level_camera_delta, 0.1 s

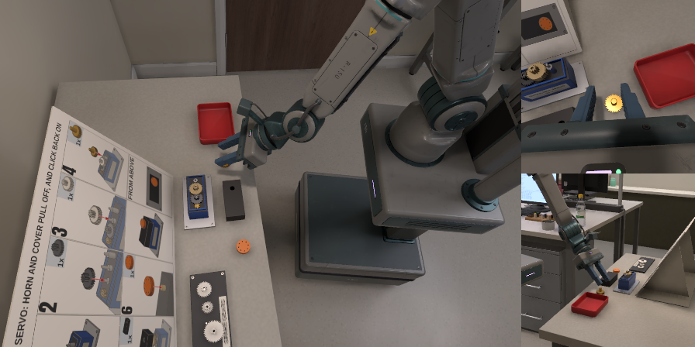R -32 635 410, -71 70 7, 10 0 100, 36. Camera 688, 8 87 49, 100 -9 0

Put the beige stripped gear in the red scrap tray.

R485475471500513500500
